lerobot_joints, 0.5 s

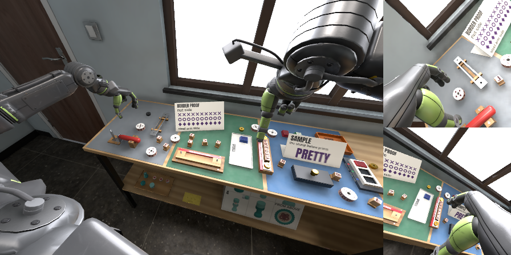R joints 110 18 -76 108 -104 103 -93, 427 6 327, 0 0 -100, 100 0 0, 96, tips 15 -12 123, 23 106 124, 6 106 125, -10 40 66, -21 39 60. L joints 50 91 -46 94 89 -58 4, 453 524 176, -1 -1 -100, -100 0 1, 68, tips 15 -6 124, 23 -88 125, 6 -89 125, -10 -40 66, -21 -39 60. Torso joints 389. Base. Camera 97 40 563, 66 33 -67, 44 -90 0
{"right_j1.pos": 109.6, "right_j2.pos": 17.6, "right_j3.pos": -76.1, "right_j4.pos": 107.9, "right_j5.pos": -103.5, "right_j6.pos": 102.8, "right_j7.pos": -93.2, "right_grip.pos": 100, "right_thumb_x.pos": 15.0, "right_thumb_y.pos": -12.3, "right_thumb_z.pos": 123.0, "right_index_x.pos": 23.2, "right_index_y.pos": 105.5, "right_index_z.pos": 124.3, "right_middle_x.pos": 6.1, "right_middle_y.pos": 106.3, "right_middle_z.pos": 125.3, "right_ring_x.pos": -9.9, "right_ring_y.pos": 39.9, "right_ring_z.pos": 66.2, "right_little_x.pos": -21.1, "right_little_y.pos": 38.9, "right_little_z.pos": 59.9, "left_j1.pos": 50.4, "left_j2.pos": 90.9, "left_j3.pos": -45.9, "left_j4.pos": 94.2, "left_j5.pos": 88.7, "left_j6.pos": -57.9, "left_j7.pos": 4.1, "left_grip.pos": 71, "left_thumb_x.pos": 14.9, "left_thumb_y.pos": -5.7, "left_thumb_z.pos": 124.5, "left_index_x.pos": 23.5, "left_index_y.pos": -88.5, "left_index_z.pos": 125.3, "left_middle_x.pos": 5.8, "left_middle_y.pos": -88.7, "left_middle_z.pos": 125.4, "left_ring_x.pos": -9.7, "left_ring_y.pos": -40.3, "left_ring_z.pos": 66.0, "left_little_x.pos": -21.3, "left_little_y.pos": -39.0, "left_little_z.pos": 59.5, "t1.pos": 389.4, "forward.pos": 0.0, "left.pos": 0.0, "turn_left.pos": 0.0}

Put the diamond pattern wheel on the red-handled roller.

{"right_j1.pos": 109.6, "right_j2.pos": 17.6, "right_j3.pos": -76.0, "right_j4.pos": 108.1, "right_j5.pos": -103.5, "right_j6.pos": 102.9, "right_j7.pos": -93.1, "right_grip.pos": 100, "right_thumb_x.pos": 14.9, "right_thumb_y.pos": -12.0, "right_thumb_z.pos": 123.1, "right_index_x.pos": 22.6, "right_index_y.pos": 105.6, "right_index_z.pos": 124.3, "right_middle_x.pos": 5.4, "right_middle_y.pos": 106.3, "right_middle_z.pos": 125.3, "right_ring_x.pos": -9.9, "right_ring_y.pos": 40.2, "right_ring_z.pos": 66.1, "right_little_x.pos": -21.4, "right_little_y.pos": 39.1, "right_little_z.pos": 60.1, "left_j1.pos": 48.1, "left_j2.pos": 74.4, "left_j3.pos": -46.9, "left_j4.pos": 73.0, "left_j5.pos": 83.5, "left_j6.pos": -52.3, "left_j7.pos": -6.8, "left_grip.pos": 71, "left_thumb_x.pos": 15.0, "left_thumb_y.pos": -5.2, "left_thumb_z.pos": 124.5, "left_index_x.pos": 23.4, "left_index_y.pos": -88.7, "left_index_z.pos": 125.3, "left_middle_x.pos": 5.8, "left_middle_y.pos": -88.8, "left_middle_z.pos": 125.3, "left_ring_x.pos": -9.7, "left_ring_y.pos": -40.3, "left_ring_z.pos": 66.2, "left_little_x.pos": -21.2, "left_little_y.pos": -39.0, "left_little_z.pos": 59.7, "t1.pos": 389.4, "forward.pos": 0.0, "left.pos": 0.0, "turn_left.pos": 0.0}
